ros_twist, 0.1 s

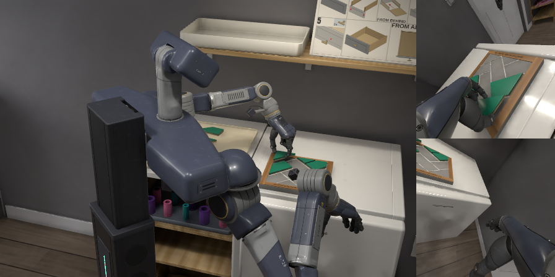R 382 -270 947, 0 0 -100, 100 0 0, 96, tips 15 -12 123, 21 106 124, 4 106 125, -13 107 122, -28 104 102. L 605 214 902, 1 0 -100, -30 95 0, 24, tips 15 -20 124, 16 -73 125, 7 -45 63, -10 -43 56, -22 -42 51. Base. Camera -509 -1020 1808, 48 75 -46, 84 -54 1

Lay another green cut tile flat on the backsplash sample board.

right_twist: {linear: {x: 0.000, y: 0.000, z: 0.000}, angular: {x: 0.00, y: 0.00, z: 0.00}}
right_gripper: {position: 0.096}
right_thumb: {thumb_x: 0.000, thumb_y: 0.000, thumb_z: 0.000}
right_index: {index_x: 0.000, index_y: 0.000, index_z: 0.000}
right_middle: {middle_x: 0.000, middle_y: 0.000, middle_z: 0.000}
right_ring: {ring_x: 0.000, ring_y: 0.000, ring_z: 0.000}
right_little: {little_x: 0.000, little_y: 0.000, little_z: 0.000}
left_twist: {linear: {x: -0.009, y: 0.006, z: -0.040}, angular: {x: 0.00, y: 0.01, z: 0.08}}
left_gripper: {position: 0.008}
left_thumb: {thumb_x: 0.000, thumb_y: 0.000, thumb_z: 0.000}
left_index: {index_x: 0.000, index_y: 0.000, index_z: 0.000}
left_middle: {middle_x: 0.000, middle_y: 0.000, middle_z: 0.000}
left_ring: {ring_x: 0.000, ring_y: 0.000, ring_z: 0.000}
left_little: {little_x: 0.000, little_y: 0.000, little_z: 0.000}
cmd_vel: {linear: {x: 0.000, y: 0.000}, angular: {z: 0.00}}
